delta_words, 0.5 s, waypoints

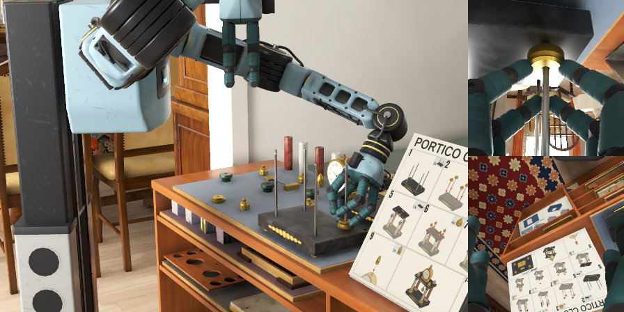R 8 179 1231, 0 100 0, 1 0 100, 112, tips 19 -66 131, 19 66 131, -19 66 131, -19 -66 131. L 212 521 1526, -50 79 -37, 60 0 -80, 21, tips 19 18 131, 19 -19 131, -19 -8 128, -19 8 128. Base. Camera 603, -1 25 97, 100 2 0

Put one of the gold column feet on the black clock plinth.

R right 0i500500500m500500500 L down 4 tipaway 0 close 15t500495498i500508498m500502499r500498499 B500500500
